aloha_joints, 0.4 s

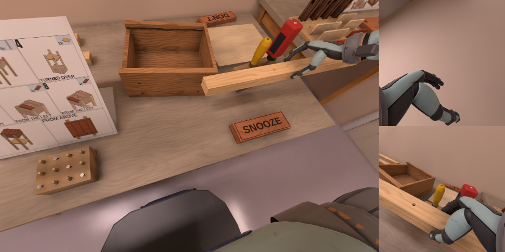R joints -24 81 50 110 125 -68 34, 448 -448 885, 1 42 -91, 100 -3 0, 34, tips 11 15 104, 16 61 105, 3 62 105. L joints 107 87 -28 102 98 -79 56, 571 263 1275, 68 -19 -71, -68 18 -71, 64, tips 13 -1 104, 18 -78 105, 3 -78 106. Torso joints 110. Base. Head -19 47. Camera 226 -27 1184, 37 -22 -90, -31 -95 10
[1.863, 1.521, -0.495, 1.781, 1.702, -1.383, 0.973, 0.80, 0.013, -0.001, 0.104, 0.018, -0.078, 0.105, 0.003, -0.078, 0.106, -0.426, 1.421, 0.878, 1.922, 2.176, -1.194, 0.587, 0.42, 0.011, 0.015, 0.104, 0.016, 0.061, 0.105, 0.003, 0.062, 0.105, 0.110, 0.000, 0.000, 0.000, -0.329, 0.829]

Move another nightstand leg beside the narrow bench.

[1.862, 1.522, -0.494, 1.782, 1.702, -1.381, 0.973, 0.80, 0.012, 0.000, 0.105, 0.018, -0.078, 0.105, 0.004, -0.079, 0.105, -0.426, 1.564, 1.024, 1.678, 2.254, -1.335, 0.720, 0.23, 0.015, 0.049, 0.092, 0.017, 0.039, 0.098, 0.004, 0.049, 0.101, 0.110, 0.000, 0.000, 0.000, -0.329, 0.829]
